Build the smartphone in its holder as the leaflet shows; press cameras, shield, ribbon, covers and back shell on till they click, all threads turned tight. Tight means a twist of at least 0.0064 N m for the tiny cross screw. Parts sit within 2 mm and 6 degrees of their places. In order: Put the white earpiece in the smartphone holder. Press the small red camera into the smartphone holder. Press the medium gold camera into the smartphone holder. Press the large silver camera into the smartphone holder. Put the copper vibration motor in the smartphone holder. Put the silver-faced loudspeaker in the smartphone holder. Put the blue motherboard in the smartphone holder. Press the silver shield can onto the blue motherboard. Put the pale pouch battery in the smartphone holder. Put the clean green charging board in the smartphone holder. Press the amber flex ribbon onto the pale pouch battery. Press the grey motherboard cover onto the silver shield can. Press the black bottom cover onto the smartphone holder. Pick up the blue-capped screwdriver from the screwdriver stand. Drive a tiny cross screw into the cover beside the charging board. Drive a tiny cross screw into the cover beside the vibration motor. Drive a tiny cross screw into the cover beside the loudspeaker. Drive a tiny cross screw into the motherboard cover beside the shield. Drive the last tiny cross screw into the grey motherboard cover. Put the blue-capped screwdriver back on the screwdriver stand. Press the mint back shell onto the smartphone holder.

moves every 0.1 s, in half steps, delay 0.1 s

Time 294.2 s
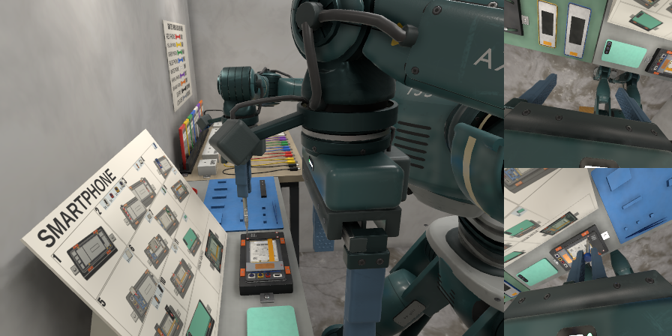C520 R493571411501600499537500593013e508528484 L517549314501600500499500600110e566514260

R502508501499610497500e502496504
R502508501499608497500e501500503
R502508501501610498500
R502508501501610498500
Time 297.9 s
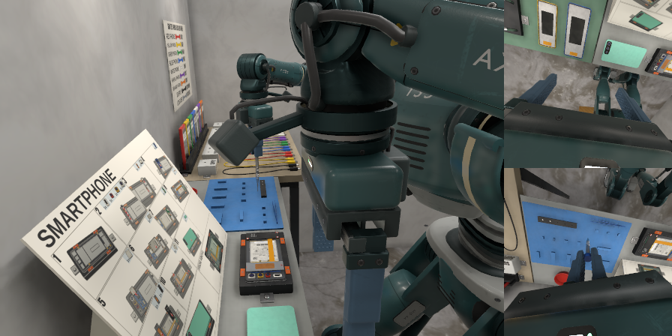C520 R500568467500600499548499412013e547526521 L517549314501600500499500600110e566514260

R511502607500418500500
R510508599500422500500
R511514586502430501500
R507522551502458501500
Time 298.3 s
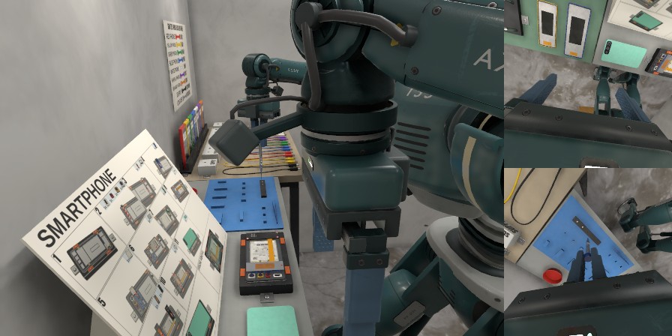C520 R503569490501600498589499455013e566528527 L517549314501600500499500600110e566514260

R501526517
R498518499
hold
hold
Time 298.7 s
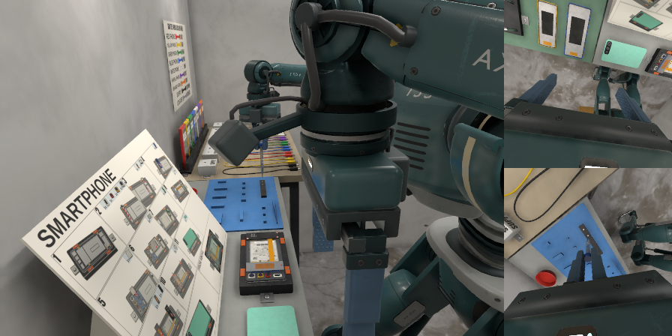C520 R504573494501600499594499466013e570528527 L517549314501600500499500600110e566514260

R500500500
hold
R499502502
R499506502
R500508500
R500506500
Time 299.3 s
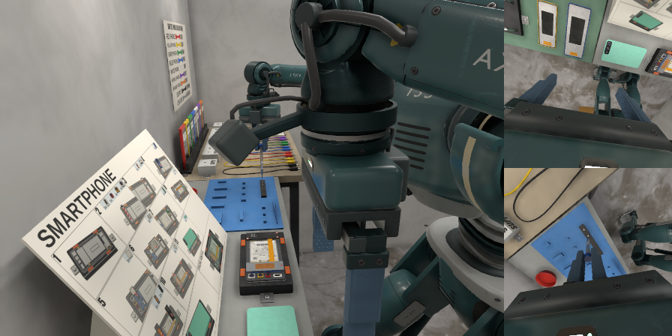C520 R503574494501600499594499466013e570528527 L517549314501600500499500600110e566514260

R500504500
R500504500
hold
hold
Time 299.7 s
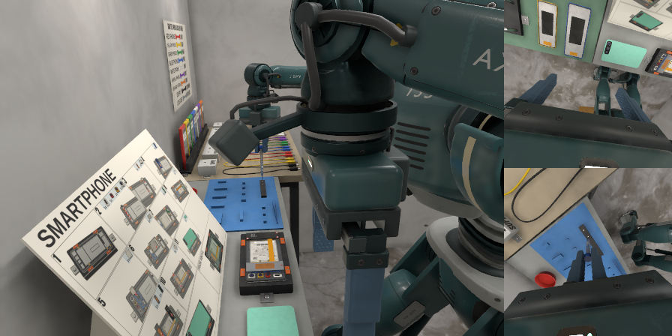C520 R503575494501600499594499466013e571528527 L517549314501600500499500600110e566514260

hold
hold
R500486500
R500472496500496500500
R499466471501476498500
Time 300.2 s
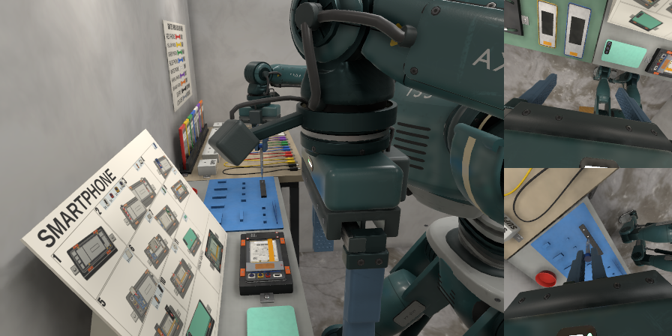C520 R503573494501600499594499466013e570528527 L517549314501600500499500600110e566514260

R494468443501452498500
R492480420500432500500
R490494408499422502500
R490500401498418499500e425494478 Le500500500
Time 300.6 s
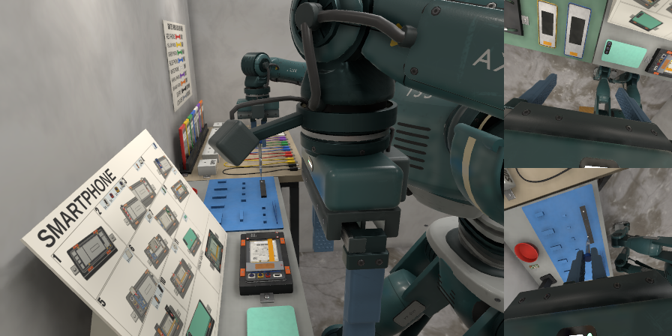C520 R502568480501600500600499506013e562528526 L517549314501600500499500600110e566514260

R490500401498418499500
R490498403499418502500
R491500402499416502500
R489500402500418500500
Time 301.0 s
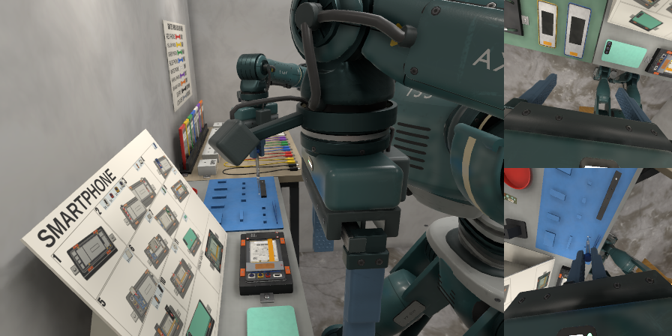C520 R500568458501600500576500565013e544527520 L517549314501600500499500600110e566514260

R489500402500418500500e417494443
R489498402498418499500
R489498402497418501500
R490500401499418502500
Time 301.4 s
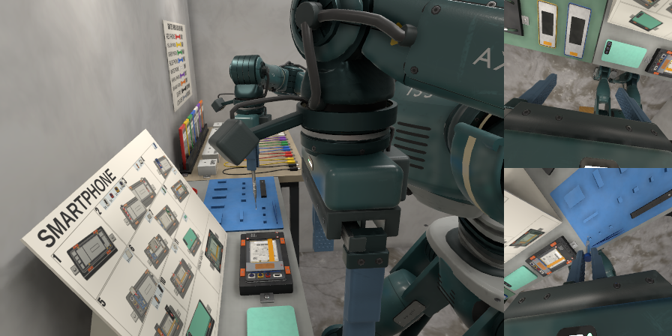C520 R498567436502600500522500598013e525526507 L517549314501600500499500600110e566514260

R490500401499418502500
R491498402500416500500
R490498403500418500500
R489500402497418501500
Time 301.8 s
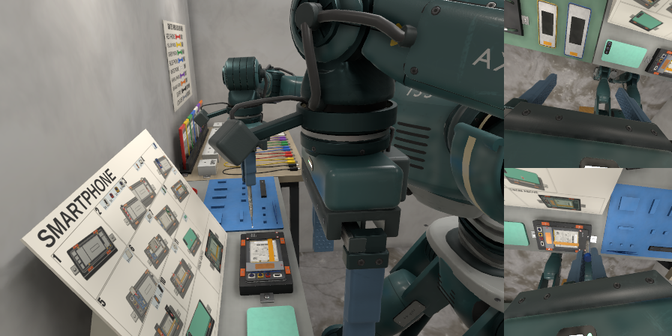C520 R495567414501600500460501591013e511527489 L517549314501600500499500600110e566514260

R489500402497418501500e466494409
R490500403500418500500e472492411
R491500413499426502500e480494413
R494504440499450502500e490498447
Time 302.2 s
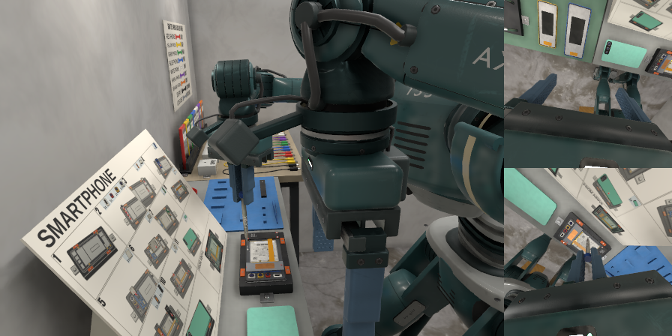C520 R493567395502600500418501557013e502526468 L517549314501600500499500600110e566514260

R495510469499472502500
R500508488
R507506497500498500500
hold
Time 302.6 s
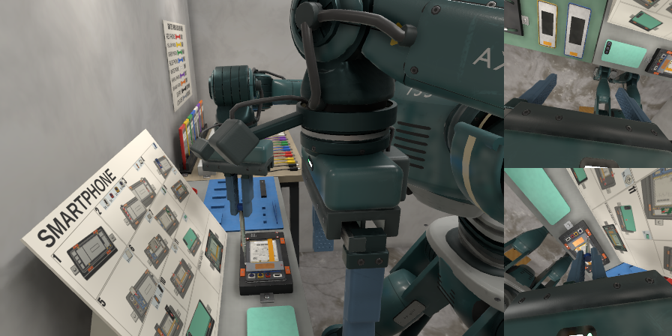C520 R493569386501600500406501534013e501526460 L517549314501600500499500600110e566514260

R502502501
hold
hold
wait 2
R497500501
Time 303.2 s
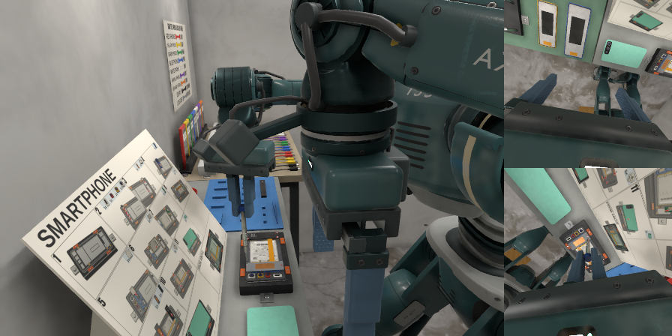C520 R493569386501600500406501534013e501526460 L517549314501600500499500600110e566514260

R500502500
R503504499
hold
R502502501
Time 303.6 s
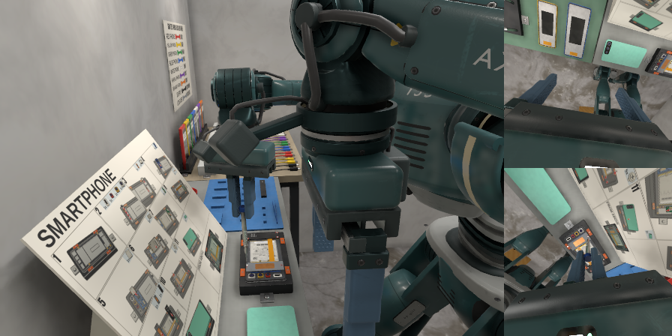C520 R493570386501600500406501534013e501526460 L517549314501600500499500600110e566514260

R502504501
hold
R500502500
hold
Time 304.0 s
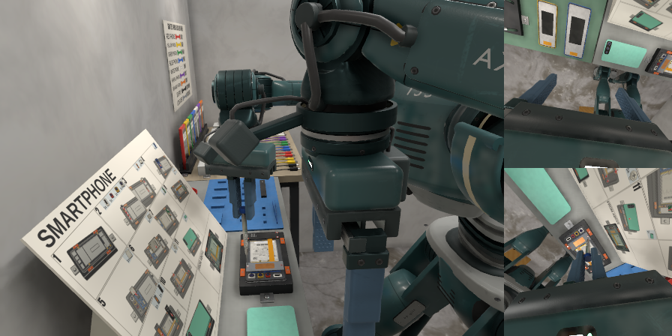C520 R494570386501600500406501534013e501527460 L517549314501600500499500600110e566514260

hold
hold
R500502500
hold
R500502500
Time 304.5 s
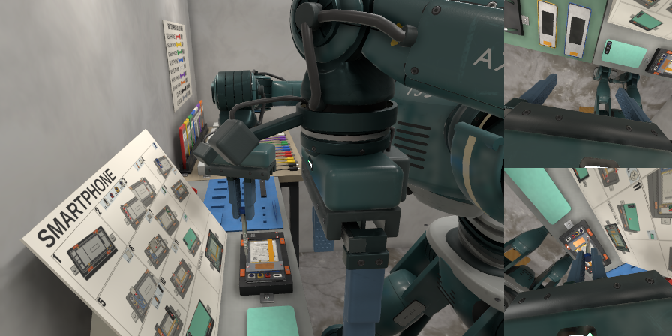C520 R494571386501600500406501534013e501527460 L517549314501600500499500600110e566514260

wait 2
R502504501
R502508501500508500500
R502508501500548500500
R503508502499592497500
R502508501499614497500
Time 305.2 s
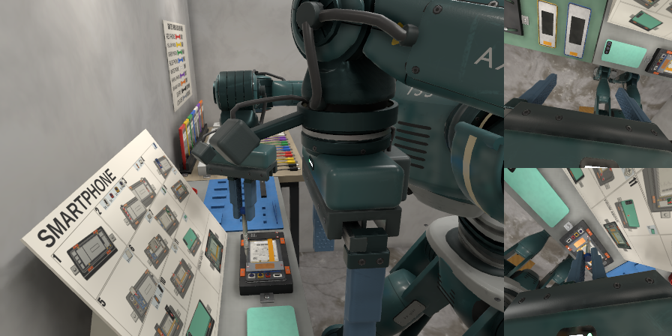C520 R494571386500600499412500548013e501527461 L517549314501600500499500600110e566514260

R502508501501616498500
R502508501501616498500
R502508501501616498500
R502508501501618498500
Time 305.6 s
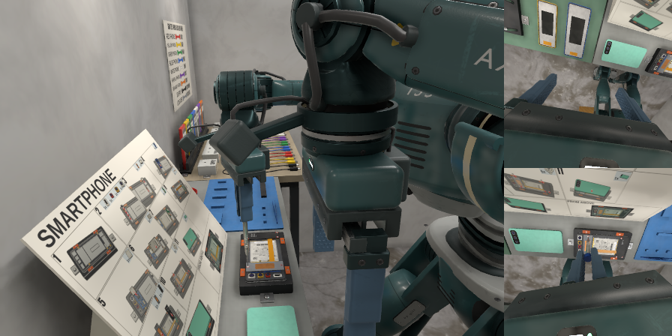C520 R494571386500600499479501598013e501527461 L517549314501600500499500600110e566514260

R500508500501616498500
R500508500501616498500
R500508500500618500500
R502508501500618500500
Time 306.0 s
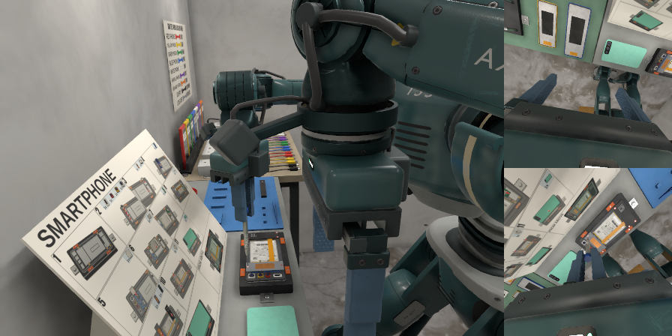C520 R494571386501600499563500578013e501526461 L517549314501600500499500600110e566514260

R500508500501616498500
R500508500501616498500
R500508500500616500500
R502508501500616500500
